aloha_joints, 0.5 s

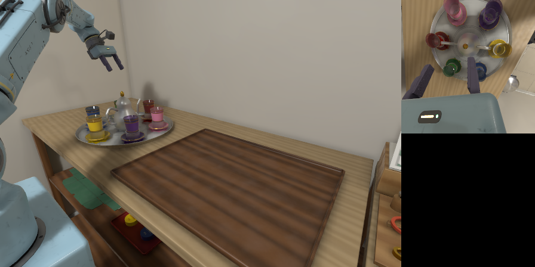R joints -44 50 12 47 -76 121 -106, 539 407 264, 20 -44 -87, -90 -44 2, 70. Torso joints 485. Base. Camera 104 -438 346, 70 60 -39, 65 -76 0
[-0.765, 0.872, 0.204, 0.821, -1.324, 2.104, -1.844, 0.98, 0.485, 0.000, 0.000, 0.000]

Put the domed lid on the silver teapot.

[-0.865, 0.927, 0.088, 0.680, -1.441, 2.276, -1.994, 1.00, 0.485, 0.000, 0.000, 0.000]
